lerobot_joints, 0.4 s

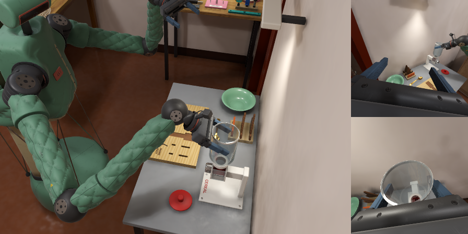R joints 58 55 -27 102 -138 78 32, 907 -515 1117, 85 -12 -51, -14 -99 0, 90. L joints 60 23 -20 121 -127 76 5, 762 73 1246, 71 -68 -17, -71 -68 -20, 110. Torso joints 523. Base. Camera 759 -1217 1958, -3 69 -72, 100 4 0
{"right_j1.pos": 58.5, "right_j2.pos": 54.8, "right_j3.pos": -27.1, "right_j4.pos": 102.4, "right_j5.pos": -138.5, "right_j6.pos": 78.3, "right_j7.pos": 32.4, "right_grip.pos": 82, "left_j1.pos": 59.7, "left_j2.pos": 23.4, "left_j3.pos": -19.5, "left_j4.pos": 121.4, "left_j5.pos": -126.5, "left_j6.pos": 76.0, "left_j7.pos": 4.7, "left_grip.pos": 100, "t1.pos": 522.7, "forward.pos": 0.0, "left.pos": 0.0, "turn_left.pos": 0.0}

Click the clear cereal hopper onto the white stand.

{"right_j1.pos": 56.4, "right_j2.pos": 55.1, "right_j3.pos": -27.2, "right_j4.pos": 102.7, "right_j5.pos": -139.2, "right_j6.pos": 76.5, "right_j7.pos": 33.0, "right_grip.pos": 72, "left_j1.pos": 59.7, "left_j2.pos": 23.4, "left_j3.pos": -19.6, "left_j4.pos": 121.4, "left_j5.pos": -126.5, "left_j6.pos": 76.0, "left_j7.pos": 4.6, "left_grip.pos": 100, "t1.pos": 522.7, "forward.pos": 0.0, "left.pos": 0.0, "turn_left.pos": 0.0}
